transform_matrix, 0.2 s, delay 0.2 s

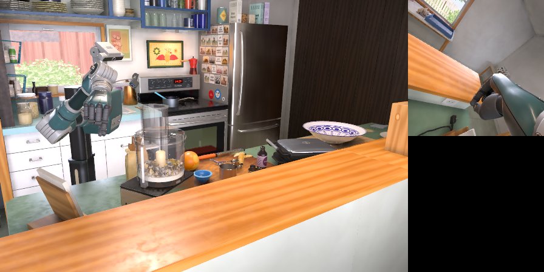R 353 -720 353, 0 -28 -96, 31 -91 27, 0, tips 8 44 122, 18 44 122, 6 44 74, -10 40 66, -21 39 59. Base. Camera 753 -1623 612, -10 96 -27, 99 10 1
matrix: 0.950 0.311 0.004 0.353 0.299 -0.911 -0.285 -0.720 -0.085 0.272 -0.959 0.353; gripper: 0.000; thumb: 0.008 0.044 0.122; index: 0.018 0.044 0.122; middle: 0.006 0.044 0.074; ring: -0.010 0.040 0.066; little: -0.021 0.039 0.059
base: 0.000 0.000 0.000

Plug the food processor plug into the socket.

matrix: 0.987 0.156 -0.035 0.341 0.147 -0.973 -0.177 -0.773 -0.062 0.169 -0.984 0.271; gripper: 0.004; thumb: 0.015 0.031 0.124; index: 0.016 0.062 0.125; ring: -0.010 0.041 0.065; little: -0.021 0.040 0.059
